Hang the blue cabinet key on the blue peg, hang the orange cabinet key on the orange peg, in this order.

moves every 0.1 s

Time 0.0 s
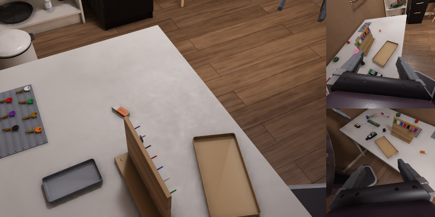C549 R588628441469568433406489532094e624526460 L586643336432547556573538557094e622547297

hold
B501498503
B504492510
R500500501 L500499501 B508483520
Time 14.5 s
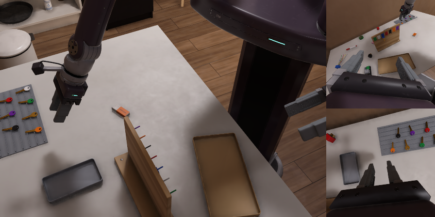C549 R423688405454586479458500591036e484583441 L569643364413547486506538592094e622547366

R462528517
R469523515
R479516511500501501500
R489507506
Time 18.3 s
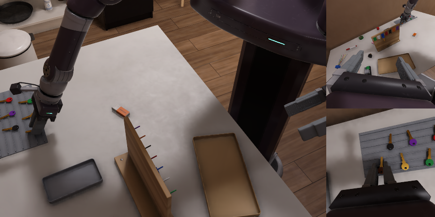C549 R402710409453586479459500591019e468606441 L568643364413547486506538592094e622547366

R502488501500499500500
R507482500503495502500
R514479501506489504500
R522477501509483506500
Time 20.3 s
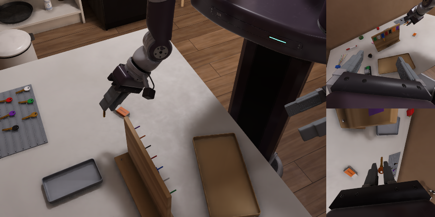C549 R462683408438574475445436446019e509574438 L569643364413547486506538592094e622547366

R535499500517479510500
R534499500517479510500
R535499500518479510500
R535499499518479510500
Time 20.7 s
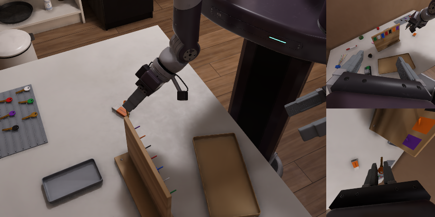C549 R478683408435571475476449418019e519573432 L569643364413547486506538592094e622547366

R533499496518480510500
R530498489518480510500
R528498483519480510500
R521498476519480510500
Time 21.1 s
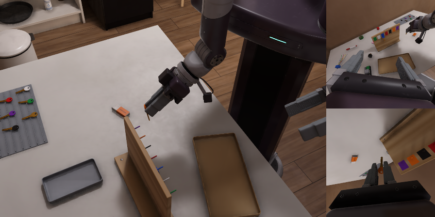C549 R492682403431568474510473404019e532574424 L569643364413547486506538592094e622547366

R514498470519481510500
R508497467519482510500
R504496467518482510500
R499498473514486507500
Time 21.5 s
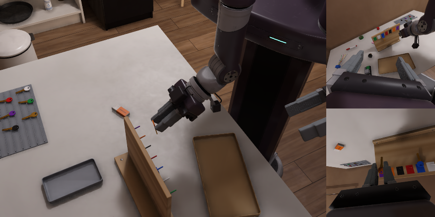C549 R496681389428565474539505408019e537576416 L569643364413547486506538592094e622547366

R495499481509491505500
R494500489504495503500
R494500496
hold
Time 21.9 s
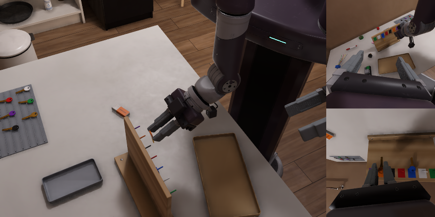C549 R494682383428564473546515412019e536578413 L569643364413547486506538592094e622547366

R499499501
hold
hold
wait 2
R499500502
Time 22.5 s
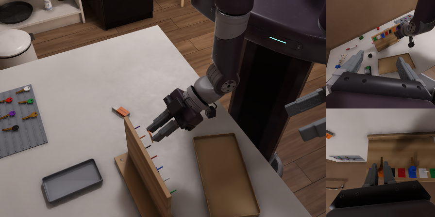C549 R494681383428564473546515413019e536578413 L569643364413547486506538592094e622547366

Re499497486
Re499496485
Re499497490
Re499498492
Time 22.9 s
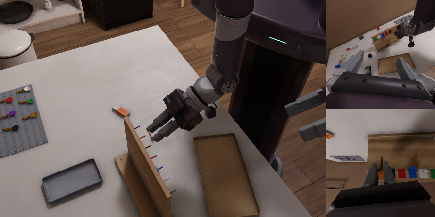C549 R494682383428564473546515413019e536577411 L569643363413547486506538592094e622547366

Re499498494
Re499498494
Re499498494
R499500501
R497500500
R495500500
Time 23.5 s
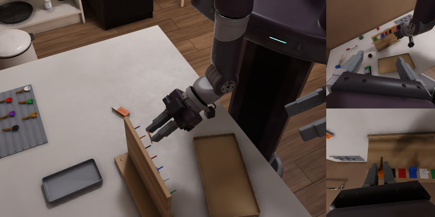C549 R493682382428563473546515413019e535577411 L569643364413547486506538592094e622547366

R494501499
R492501498
R492501498
R493501498
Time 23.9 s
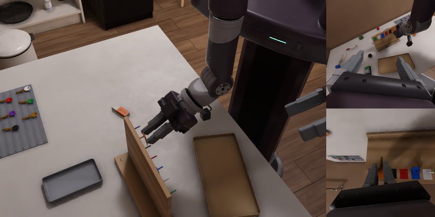C549 R490683381428564473546515412019e532578410 L569643364413547486506538592094e622547366

R493501498
R494501498
R496500499
hold
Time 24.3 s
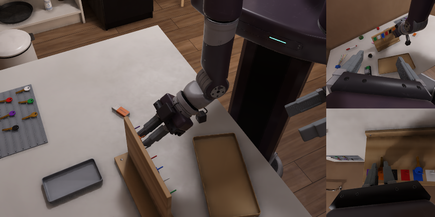C549 R487683380428563473546515412019e530579410 L569643364413547486506538592094e622547366

hold
hold
R500500501500500499511
hold
R500499502500500500500
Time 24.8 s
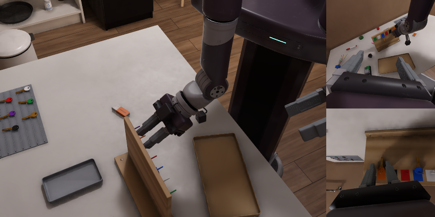C549 R487683380428564473546515413030e530579410 L569643364413547486506538592094e622547366

R500499502
R502499502
R505498504501500498500
R512494508502500495500
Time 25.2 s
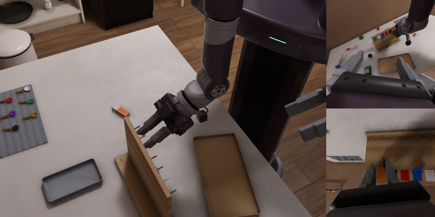C549 R488683381429565474546515413030e531578410 L569643364413547486506538592094e622547366

R519488511503500493500
R524482513505500491500
R526477514505500489500
R524478514505500490500
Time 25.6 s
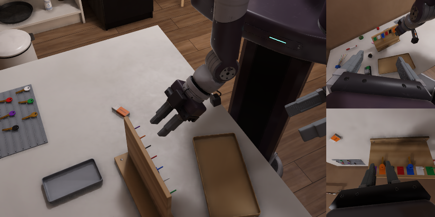C549 R499676385438575477549514414030e535565414 L569643364413547486506538592094e622547366

R518482511504501493500
R511489507503501495500
R504496503
hold
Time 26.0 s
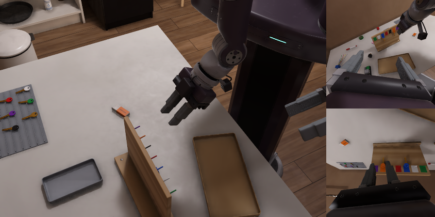C549 R504671388444581481550514414030e536557417 L569643364413547486506538592094e622547366

hold
hold
R500499502
hold
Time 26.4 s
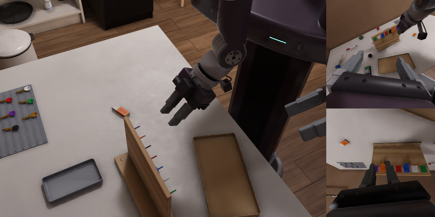C549 R504671388444581481549514414030e536557417 L569643364413547486506538592094e622547366

R500499501
hold
hold
hold
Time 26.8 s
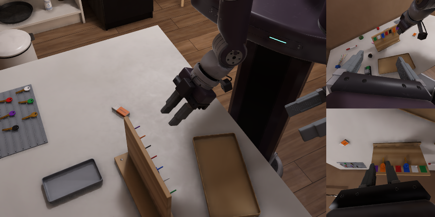C549 R504671388444581481549514414030e536557417 L569643364413547486506538592094e622547366

done
